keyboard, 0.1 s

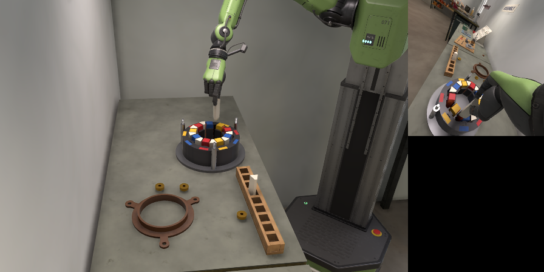R 53 549 1188, -1 100 -3, -27 -3 -96, 6, tips 15 34 124, 16 64 125, 7 45 62, -10 44 55. Base. Camera 725, 1 50 86, 100 -2 0

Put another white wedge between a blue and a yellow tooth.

> f2 s1 x6
